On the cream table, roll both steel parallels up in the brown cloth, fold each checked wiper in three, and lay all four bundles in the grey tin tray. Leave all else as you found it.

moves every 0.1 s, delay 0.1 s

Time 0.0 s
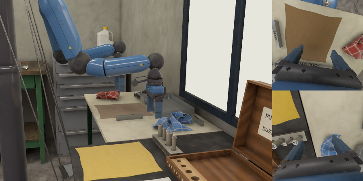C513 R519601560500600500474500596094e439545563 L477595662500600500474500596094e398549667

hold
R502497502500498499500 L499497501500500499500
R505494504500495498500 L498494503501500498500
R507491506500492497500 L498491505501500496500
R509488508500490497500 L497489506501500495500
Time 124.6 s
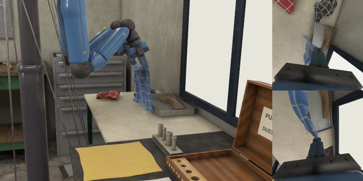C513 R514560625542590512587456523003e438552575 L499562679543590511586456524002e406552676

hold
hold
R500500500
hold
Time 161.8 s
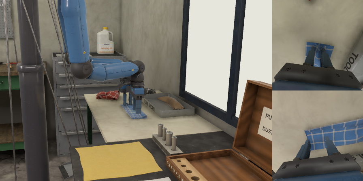C513 R502617623500600499478501597050e439552575 L489622672498600499597503524023e411552675

L500501500500500500505
hold
L500500500
hold
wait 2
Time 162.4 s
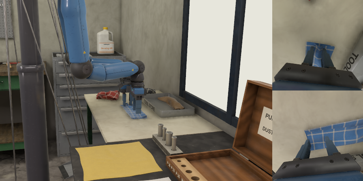C513 R502617623500600499478501597050e439552575 L489622671498600499597503524027e411552675

L499501499500500500504
hold
L498500499500500500505
L497500499
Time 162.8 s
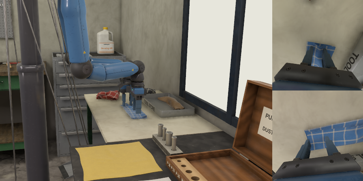C513 R502617623500600499478501597050e439552575 L489622671498600499597502524031e411552675

L497501499500500500504
L497501500
L497501500
L497501499
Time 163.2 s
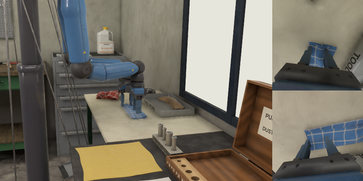C513 R502617623500600499478501597050e439552575 L487622671498600500597502524040e410552675

L497501499
hold
hold
hold
L499497500499498500509
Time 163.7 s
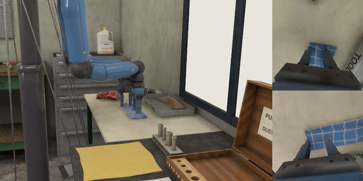C513 R502617623500600499478501597050e439552575 L487623671498600500597502524041e409552675

L500494500499496500500
L501491500500495500500
L501489499500494500500
L501489499500492500500
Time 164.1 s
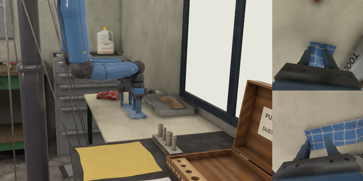C513 R502617623500600499478501597050e439552575 L487621671498600499596502528041e408552675

L501490499501491499500
L501493500501491499500
L501496500500491500500
R500500500500499500500 L502498499500490500500
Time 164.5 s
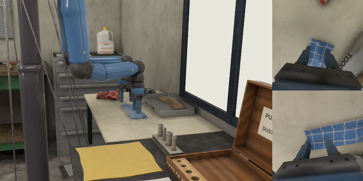C513 R502617623500600499478501597050e439552575 L487616670499600500591501541050e408552675

L502499499500488500500
L502499499500487500500
R501499501 L502498499500486500500
R501499501500499500500 L502499499500484500500
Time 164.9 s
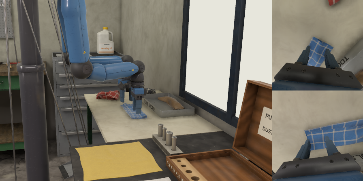C513 R502617623500600499477501597050e439552575 L488616670499600499584501555050e409552675

L502499498500483500500
R501500500501499500500 L501499498500483500500
L501499499500483500500
R501500500500499500500 L502500499500482500500
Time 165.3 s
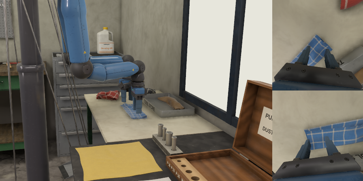C513 R502617623500600499476501597050e439552575 L489615670500600499567501574050e409552675

R501500501 L502500498500482500500
R501500501500499500500 L502499498500482500500
L502499499500482500500
L502500499500483500500
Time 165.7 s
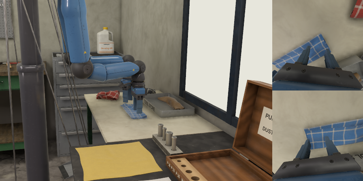C513 R503617624500600500474500597050e439552576 L490615669500600499541501591050e410552675

R500500501500499500500 L502500499500483499500
L501499499500484499500
R501500500 L501500499500485500500
L501501499500485500500
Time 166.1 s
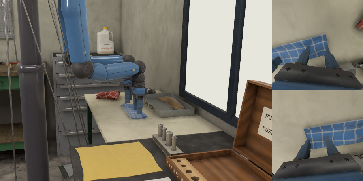C513 R503617624500600500473500596050e440552576 L490615668501600499516500599050e410552675

R500501500 L501502500500485500500
L501503500500484500500
R500501500 L501504499500484500500
R500502500 L501505499500487500500
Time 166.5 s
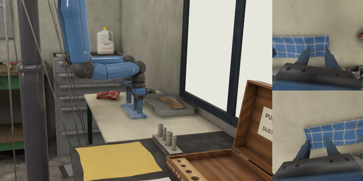C513 R503617624500600500473500596050e440552576 L491616668501600500491500600050e411552675

R500502500 L501506500500489500500
R500503500 L500506500500493500500
R500504500 L500506500500497500500
R500505500 L500507500
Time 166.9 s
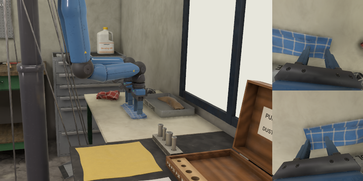C513 R503619624500600500473500596050e440552576 L491618668501600500475500597050e412552675

R500506500 L500507500
R500506500 L500506500
R500505500 L499505500
R499503500 L500503500
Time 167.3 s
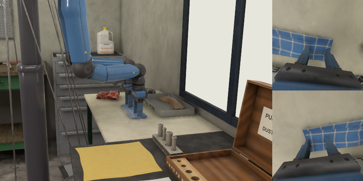C513 R503621624500600500473500596050e440552576 L491621668501600500474500597050e412552675

hold
hold
hold
R500501500 L499501500
R500502500 L500502500
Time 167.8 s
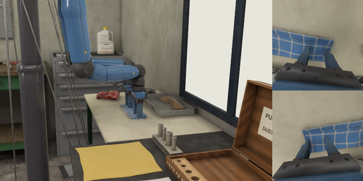C513 R503622624500600500473500596050e440552576 L491622668501600500474500597050e412552675

R501502500 L500503500
R500502500 L499503500
R500502500 L500504500
hold
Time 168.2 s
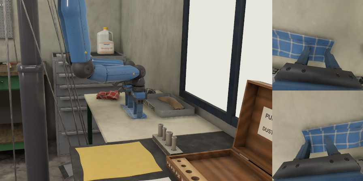C513 R503623624500600500473500596050e440552576 L491623668501600500474500597050e412552675

R500503500
hold
R500504500501500500496 L499504500499500500496
hold
R500503500
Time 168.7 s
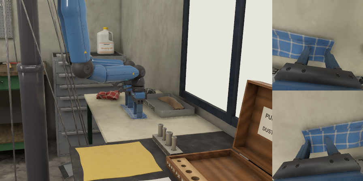C513 R503623624501600500473500596050e440552576 L491623668501600500474500597050e412552675

R500503500500500501500
hold
hold
R500504500501500500496 L500504499499500500496
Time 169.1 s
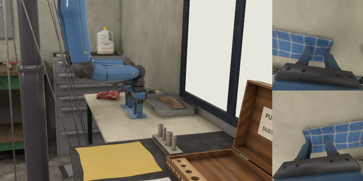C513 R503623624500600500473500596046e440552576 L491623668501600500474500597046e412552675

R500504501 L500504498
R499503502500500501495 L500505498499500500495
R499503503 L501504497
R499504502501500501496 L501504497499500501496
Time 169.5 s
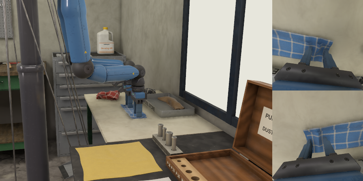C513 R503623624500600499473501596038e440552576 L491623667501600500474500597038e412552675

R499504502
R499504502501500500496 L500504497499500500495
R499504503
R499504503500500501495 L501504497499500500496
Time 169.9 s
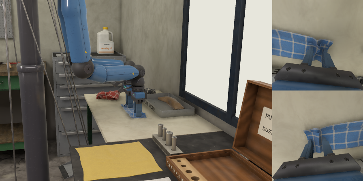C513 R503623625501600500474500596032e440552577 L492623667501600500474500597031e413552675

R499504503 L501505497
R499504503501500501496 L501504497499500500495
R498504502 L500504497
R498504502500500501496 L500504497499500500496
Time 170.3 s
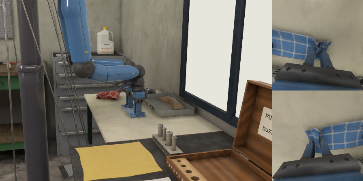C513 R503623626500600500474500596024e441552577 L492623666501600500474500597023e413552675

R498504502 L501504497
R498505502501500501495 L501505497499500500495
R499505502 L501504497
R499505502500500500495 L500504497499500500495
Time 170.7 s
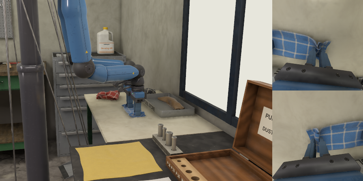C513 R502623627500600500474500596016e441552577 L492623665501600500474500596016e413552675

R498504503
R498504503501500501493 L500505498500500501494
R498505502501500501494 L500505497500500501494
R499505502500500501495 L501504497
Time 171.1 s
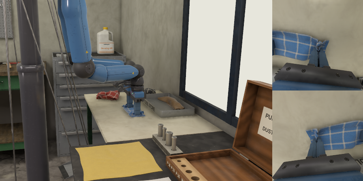C513 R502623628501600500474500596004e441552578 L492623664501600500474500596007e414552674

R498504503 L501504496499500500500
R498504503 L501504496
hold
R499505501 L500505499
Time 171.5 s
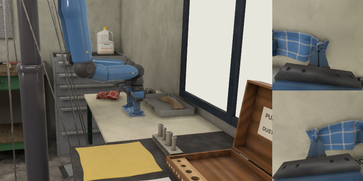C513 R502623629501600500474500597004e442552578 L493623663501600500474500596007e414552674

hold
hold
hold
hold
R499501500 L500501499
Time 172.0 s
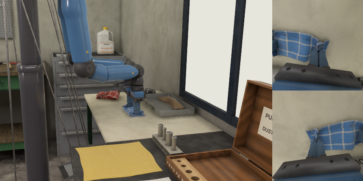C513 R502623629501600500474500597004e442552578 L493623662501600500474500596007e414552674

R500497500 L501497500
R501493500 L501493500500500501490
R501489500 L501489500
R500487500 L500487501
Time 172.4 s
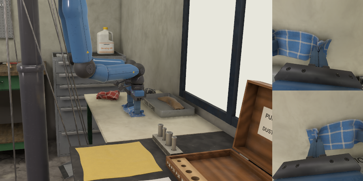C513 R502620629500600500474500596004e441552578 L493620662500600500474500596005e414552674

R500487500 L500487501
R501489500 L500490500
R501493500 L501493500
R501496500500499501500 L501496500
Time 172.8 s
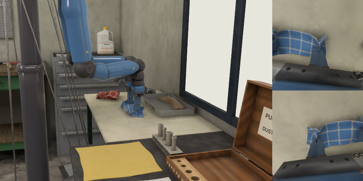C513 R502615629500600500474500596004e441552578 L493615663500600500474500596004e414552674

R500499500
R500500500500500500500
hold
hold
R503495501 L503495501
